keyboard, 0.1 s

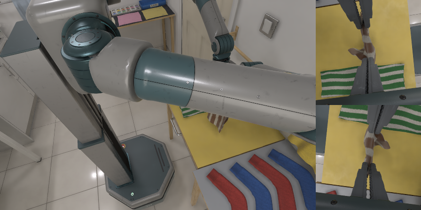R 262 667 498, -5 99 16, 96 0 29, 7. L 236 667 588, 5 98 -17, -96 0 -29, 2. Base. Camera 1641, -7 77 63, 100 9 0

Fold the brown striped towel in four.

L> x1
